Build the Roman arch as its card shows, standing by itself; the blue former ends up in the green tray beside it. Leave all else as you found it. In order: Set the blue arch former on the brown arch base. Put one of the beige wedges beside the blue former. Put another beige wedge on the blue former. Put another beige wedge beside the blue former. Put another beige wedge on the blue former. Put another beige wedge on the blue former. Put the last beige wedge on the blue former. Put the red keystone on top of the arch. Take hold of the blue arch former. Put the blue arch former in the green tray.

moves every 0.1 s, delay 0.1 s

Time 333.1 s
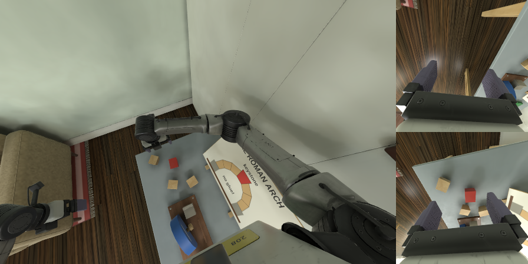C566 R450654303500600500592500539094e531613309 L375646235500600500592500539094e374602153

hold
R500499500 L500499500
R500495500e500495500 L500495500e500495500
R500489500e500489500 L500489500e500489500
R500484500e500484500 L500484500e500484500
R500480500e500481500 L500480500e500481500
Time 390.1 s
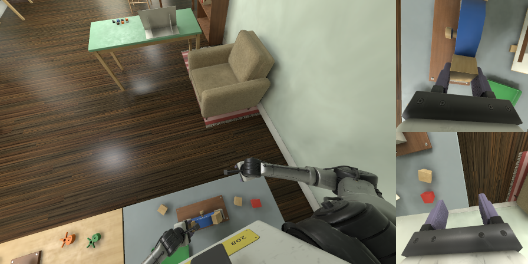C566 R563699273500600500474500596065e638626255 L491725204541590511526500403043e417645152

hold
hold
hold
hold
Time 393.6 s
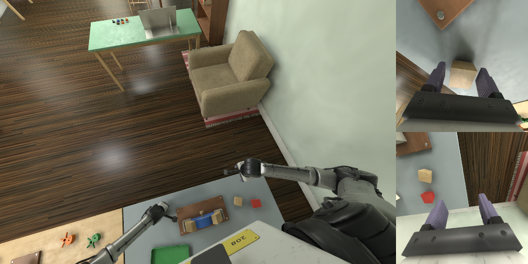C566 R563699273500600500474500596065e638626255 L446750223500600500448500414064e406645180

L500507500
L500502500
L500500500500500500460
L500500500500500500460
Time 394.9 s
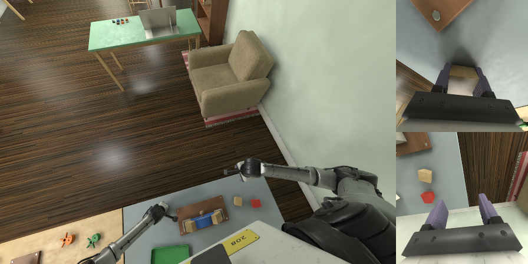C566 R563699273500600500474500596065e638626255 L447749223500600500448500415043e405645180

L504452498498494497500
L513451496497488494500
L523455494496484492500
L535465490496482490500
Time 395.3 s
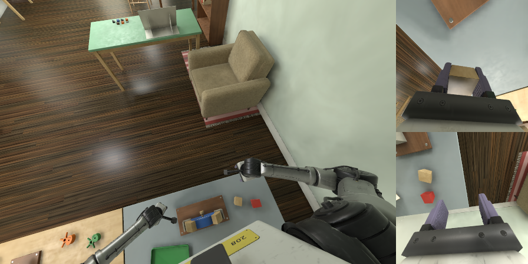C566 R563699273500600500474500596065e638626255 L449731222505600498457500410043e399639175

L543473489497481489500
L547479487497481489500
L549482487498481489500
L549484488499481489500
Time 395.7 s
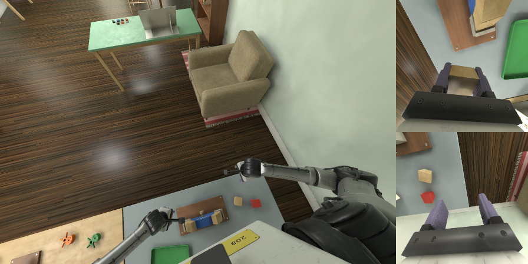C566 R563699273500600500474500596065e638626255 L468718216523597497486500401043e403641167

L550485488500481489500
L550487488501481490500
L549491488501482490500
L544499489501487492500
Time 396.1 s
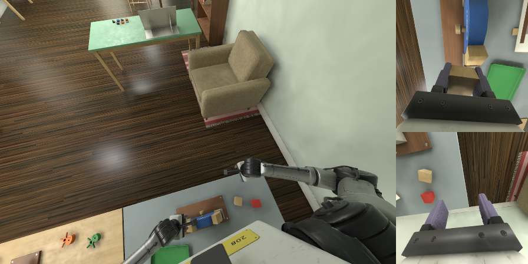C566 R563699273500600500474500596065e638626255 L487712212536593504511500401043e411644160

L536507491501492495500
L523512494501496498500
L511513496
L504509499
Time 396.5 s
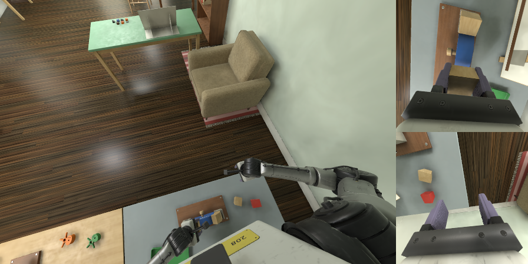C566 R563699273500600500474500596065e638626255 L503714208542590511525500403043e422649154

L501503500500500500500
hold
hold
L500504500
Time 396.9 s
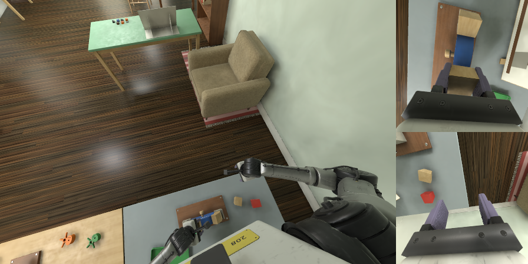C566 R563699273500600500474500596065e638626255 L504717207542590511526500403043e424649154

L501508500
L501510500
L500510500
L500508501
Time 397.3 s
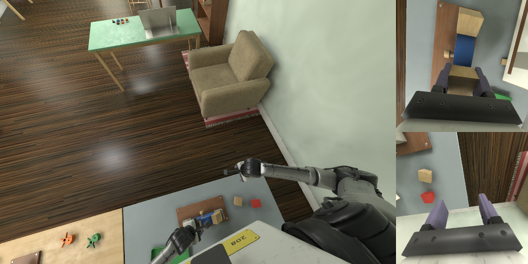C566 R563699273500600500474500596065e638626255 L504719207542590511526500403043e424650154

L500505500500500500521
L500502500
hold
hold
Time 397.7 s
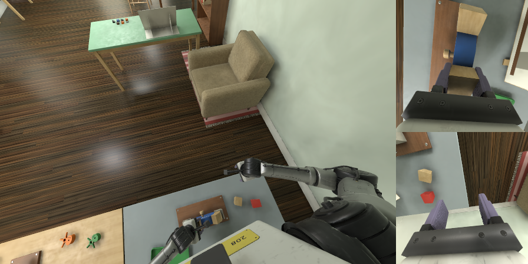C566 R563699273500600500474500596065e638626255 L504722207542590511526500403043e425650155

hold
hold
hold
hold
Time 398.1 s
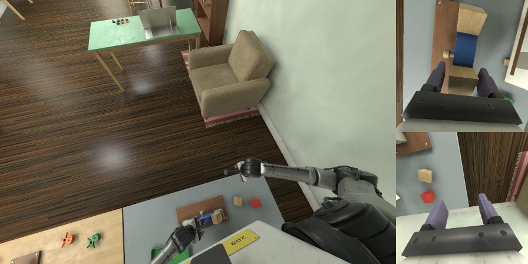C566 R563699273500600500474500596065e638626255 L504722208542590511526500403064e425650155

R501508488500497499500 L494489499
R502516476500492498500 L487477498
R502522468501485497500 L473471497499500502500
R503523468502478496500 L461472500499500504500
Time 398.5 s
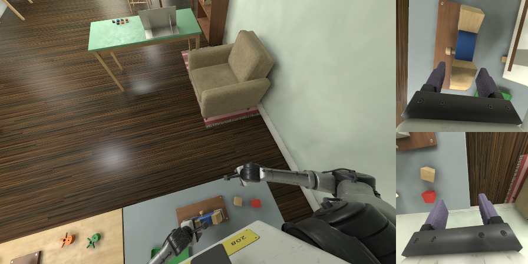C566 R564704267502600500466500594065e638627253 L500715207542590511526500403064e422648154

R503523468503475495500 L449478506498500508500
R503522467503474495500 L442485508497500511500
R504522468503474496500 L440489509496500512500
R504523468504474496500 L439490510496500513500
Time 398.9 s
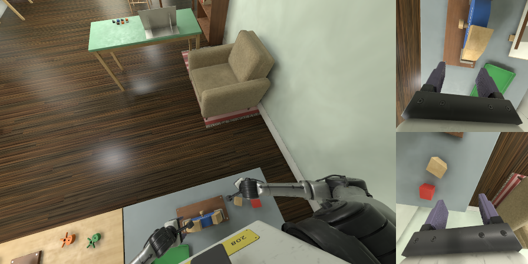C566 R565715251508599507430500571065e635632247 L474706210528596507526500403064e404637154

R504523469505474496500 L439490510497500513500
R503523469505474497500 L439490509497500513500
R503523470505475497500 L441491509497500512500
R503523470505476498500 L443492510497500511500
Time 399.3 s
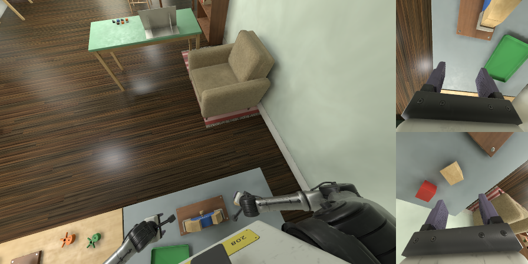C566 R567725238508598518408500540065e631637242 L448702214509600503526500403064e392627157

R502523474504482499500 L451493507497500509500
R502523480502488499500 L462494506498500506500
R502519490501494499500 L475496505
R501514499 L485498503
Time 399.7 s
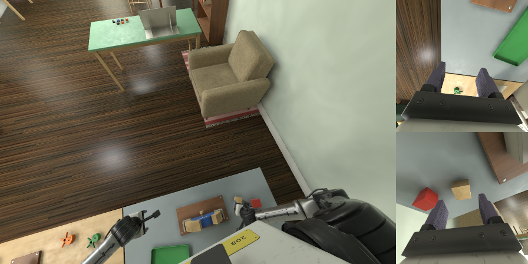C566 R567735229505597524402500520065e628641237 L431699217500600500526500403064e385619159

R501507502 L493499501
L498500501
hold
hold
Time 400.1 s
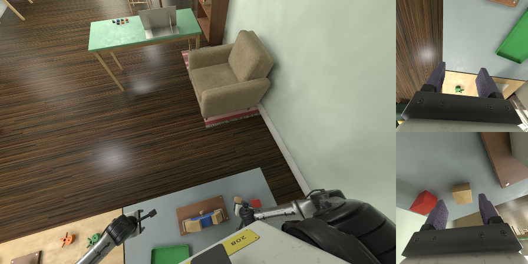C566 R568736230505597524402500520065e627641237 L430699217500600500526500403064e384618159

hold
R500510503
R501521507
R501528509
R501529509500499500460
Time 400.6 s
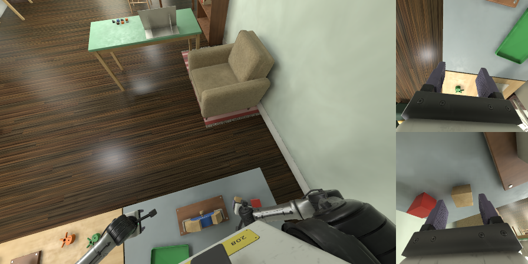C566 R568742232505597524402500521065e623644237 L430699217500600500526500403064e384618159

R502523506500499500460
R501514504500500500460
R501506502
R500502501500500500460
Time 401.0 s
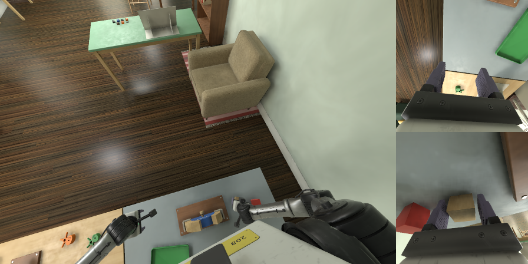C566 R568751234505597524402500520055e620646237 L430699217500600500526500403064e385618159

R500500500500500500460
R500500500500500500490
R500500500500500500490
R500500500500500500490
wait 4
R500487500
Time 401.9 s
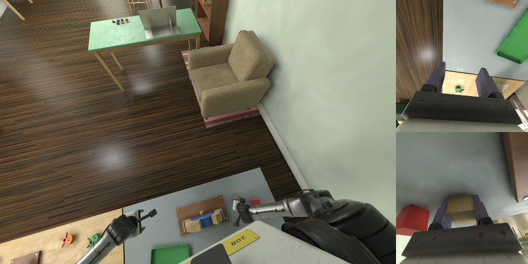C566 R568751234505597524402500520044e620646237 L430699217500600500526500403064e385618159

R500472500499501500500
R499458499498505500500
R496450497496511501500
R490452493493517502500
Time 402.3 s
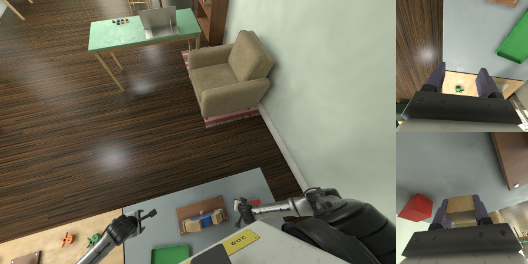C566 R568741234506597522403500523044e625642239 L430699217500600500526500403064e385618159

R483459491492522503500
R473468487492524504500
R466475483492525505500
R462480481492525506500
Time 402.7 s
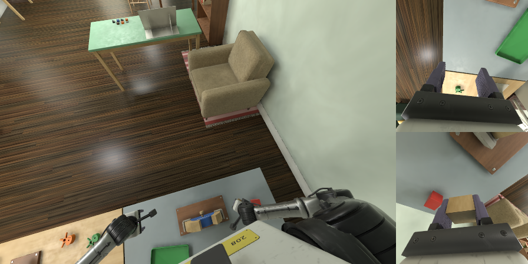C566 R559721229505600508416500554044e629640235 L430699217500600500526500403064e384618159

R460482481492524507500
R459484481493524508500
R459486482494524508500
R458488481495524508500
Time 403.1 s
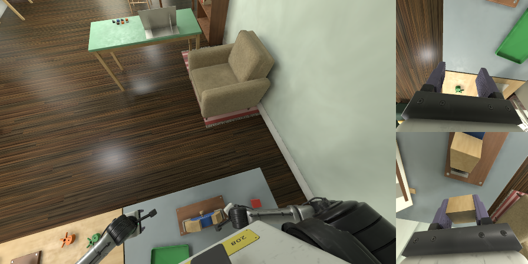C566 R542714221495600497441500581044e621645225 L430699217500600500526500403064e385618159

R458490482496523509500
R459497483497520508500
R463505484498515506500
R475511489499508503500
